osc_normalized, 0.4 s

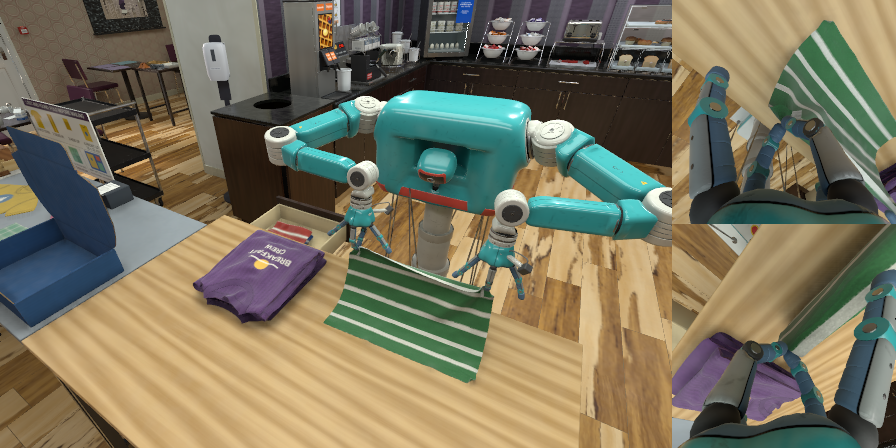R 371 -131 965, 14 1 -99, 99 1 14, 0, tips 0 -4 121, 96 0 108, 0 8 122, -95 0 110. L 359 232 964, 13 0 -99, 99 3 13, 0, tips 0 5 123, 76 0 122, 0 -6 124, -82 0 120. Base. Camera 1112 254 1590, -71 -44 -55, -51 86 -2

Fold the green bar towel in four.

[-0.139, -0.002, -0.106, -0.001, 0.035, 0.000, 1.00, 0.000, 0.000, 0.000, 0.000, 0.000, 0.000, 0.000, 0.000, 0.000, 0.000, 0.000, 0.000, -0.144, -0.005, -0.107, -0.003, 0.035, 0.001, 1.00, 0.000, 0.000, 0.000, 0.000, 0.000, 0.000, 0.000, 0.000, 0.000, 0.000, 0.000, 0.000, 0.000, 0.000, 0.000]
